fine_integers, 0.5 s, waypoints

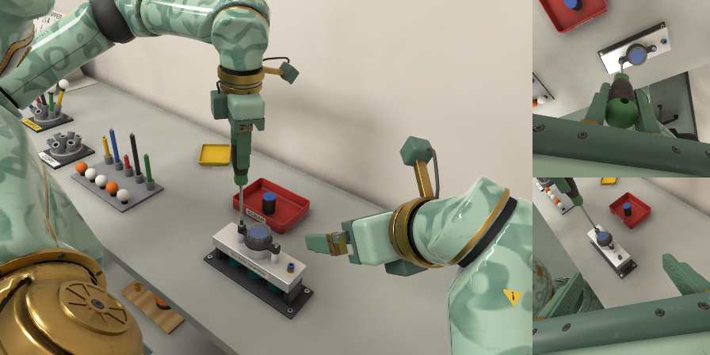R 431 -260 269, 25 71 -66, 94 -33 0, 110. L 425 -24 276, 0 0 -100, -43 -90 0, 32. Base. Camera 80 -455 614, 57 60 -57, 75 -66 5
43090,-25982,26876,-20379,-14397,-9207,10975,42547,-2383,27608,-30619,6854,-58,3154,0,0,0

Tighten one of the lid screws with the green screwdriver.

43118,-25987,26885,-20383,-14395,-9201,11000,42726,-2103,27256,-22269,22146,80,2157,-3,0,-1
